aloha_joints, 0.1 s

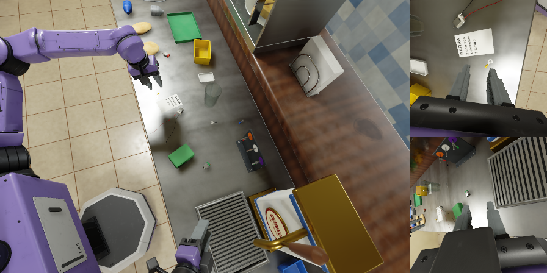R joints 154 80 55 136 74 71 -117, 459 -203 177, 65 34 -67, -17 -80 -57, 30. L joints 133 59 54 90 86 91 -116, 570 338 103, 24 -15 -96, -88 38 -28, 32. Torso joints 660. Base. Camera 427 -116 773, 28 23 -93, 84 -52 12
[2.326, 1.029, 0.937, 1.573, 1.495, 1.588, -2.025, 0.34, 2.682, 1.394, 0.955, 2.374, 1.287, 1.236, -2.037, 0.32, 0.660, 0.000, 0.000, 0.000]

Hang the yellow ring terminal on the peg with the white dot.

[2.252, 0.857, 0.870, 1.366, 1.518, 1.725, -2.465, 0.31, 2.682, 1.392, 0.955, 2.371, 1.289, 1.237, -2.039, 0.32, 0.660, 0.000, 0.000, 0.000]
